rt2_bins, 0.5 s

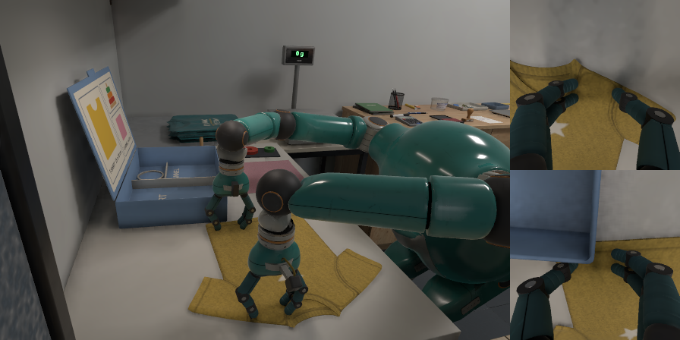R 637 -28 778, 1 0 -100, -100 -6 -1, 46, tips 0 -33 146, 12 30 146, -12 30 146. L 617 256 778, 0 0 -100, 100 5 0, 46, tips 0 32 145, 12 -31 146, -12 -31 146. Base. Camera 777 671 1243, -25 -88 -40, -97 26 4

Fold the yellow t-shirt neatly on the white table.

0 128 127 127 128 128 128 181 128 132 128 128 124 128 128 124 128 128 128 128 128 128 128 187 128 122 128 128 132 128 128 133 128 128 128 128
